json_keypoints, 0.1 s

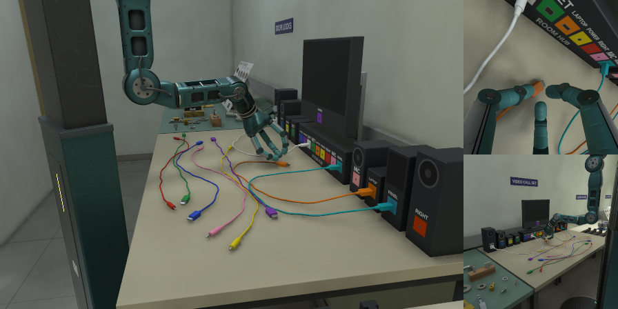R 419 -147 889, 28 -56 -78, -60 -73 32, 20, tips 0 -20 151, 15 9 150, -15 9 151. Base. Camera -306 -849 1210, 58 75 -30, 79 -62 -3
{"arm": {"points": [385.9, -79.7, 982.7, 431.3, -132.7, 883.1, 407.4, -161.8, 895.6], "thumb": [0.0, -19.7, 151.4], "index": [14.7, 8.5, 150.4], "middle": [-15.3, 8.8, 150.6]}, "base": [0.0, 0.0, 0.000]}

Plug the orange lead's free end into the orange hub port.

{"arm": {"points": [392.6, -93.8, 995.7, 432.9, -128.1, 885.4, 405.1, -165.1, 897.0], "thumb": [0.0, -22.3, 152.4], "index": [19.8, 10.7, 151.9], "middle": [-19.4, 11.6, 152.2]}}
